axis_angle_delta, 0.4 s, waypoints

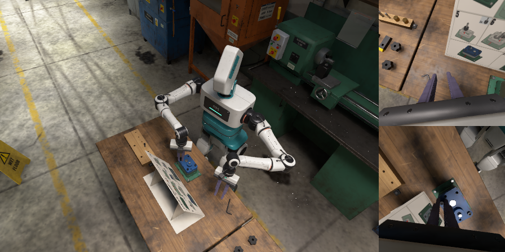R 459 3 976, 0 0 -100, -60 80 0, 12. L 487 341 1000, 33 8 -94, 22 -98 0, 32. Base. Camera 1111 630 2310, -50 -44 -75, -69 72 4

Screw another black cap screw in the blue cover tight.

right position: 0.0 0.0 0.1; rotation: 0.00 0.00 -1.00 54.4; gripper: 0.8
left position: 0.0 0.0 0.0; rotation: -0.34 -0.34 -0.88 0.9
base: 0.0 0.0 0.0
